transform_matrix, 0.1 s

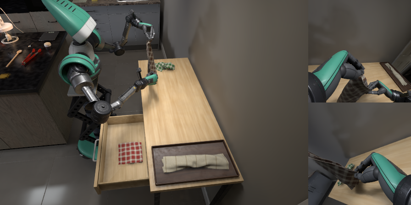R 476 -26 1060, 7 96 -28, 100 -6 3, 0, tips 16 34 126, 24 48 125, 5 51 127, -13 47 121, -28 49 109. L 482 96 1274, 12 -81 -58, -99 -4 -16, 0, tips 15 -38 125, 21 -49 125, 5 -49 126, -13 -47 121, -28 -49 110. Base. Camera 354 -1139 1863, 9 71 -70, 99 -12 0
right matrix: -0.008 0.998 0.067 0.476 0.285 -0.062 0.957 -0.026 0.959 0.026 -0.284 1.060; gripper: 0.000; thumb: 0.016 0.034 0.126; index: 0.024 0.048 0.125; middle: 0.005 0.051 0.127; ring: -0.013 0.047 0.121; little: -0.028 0.049 0.109
left matrix: -0.107 -0.987 0.121 0.482 -0.587 -0.036 -0.809 0.096 0.803 -0.157 -0.575 1.274; gripper: 0.000; thumb: 0.015 -0.038 0.125; index: 0.021 -0.049 0.125; middle: 0.005 -0.049 0.126; ring: -0.013 -0.047 0.121; little: -0.028 -0.049 0.110
base: 0.000 0.000 0.000

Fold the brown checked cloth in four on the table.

right matrix: -0.005 0.993 0.121 0.478 0.403 -0.109 0.909 -0.053 0.915 0.053 -0.400 1.072; thumb: 0.018 0.065 0.112; index: 0.019 0.034 0.119; middle: 0.005 0.040 0.121
left matrix: -0.085 -0.991 0.107 0.480 -0.539 -0.044 -0.841 0.100 0.838 -0.129 -0.531 1.265; thumb: 0.019 -0.067 0.113; index: 0.019 -0.034 0.118; middle: 0.005 -0.040 0.121; little: -0.028 -0.050 0.110
